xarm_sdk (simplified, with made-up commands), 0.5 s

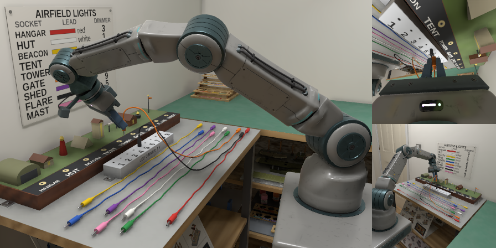R 626 5 111, -32 -52 -79, 85 -52 -1, 10. Base. Camera 138 847 426, 31 -90 -31, -94 -33 0
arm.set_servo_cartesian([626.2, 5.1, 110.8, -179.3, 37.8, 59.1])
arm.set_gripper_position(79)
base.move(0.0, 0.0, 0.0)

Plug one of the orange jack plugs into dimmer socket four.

arm.set_servo_cartesian([598.5, 5.0, 75.2, -179.4, 38.5, 59.1])
arm.set_gripper_position(0)
base.move(0.2, 0.0, 0.0)
